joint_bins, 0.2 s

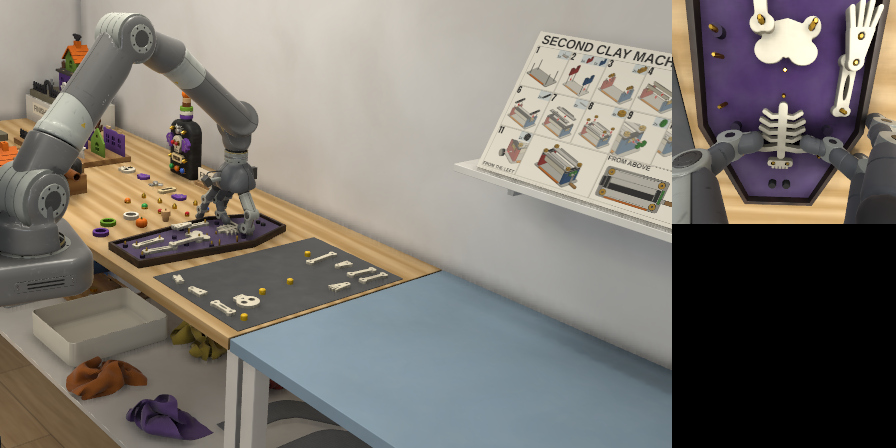R joints -30 37 -10 93 -8 59 -100, 606 230 18, 0 0 -100, -20 98 0, 44, tips 0 -37 159, 30 109 168, 0 30 160, -30 108 169. Torso joints 646. Base. Camera -276 -1666 786, 50 80 -34, 86 -51 7

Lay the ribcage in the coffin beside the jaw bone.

128 128 128 128 128 129 128 77 128 125 130 128 128 128 128 131 128 128 128 128 128 128 128 128
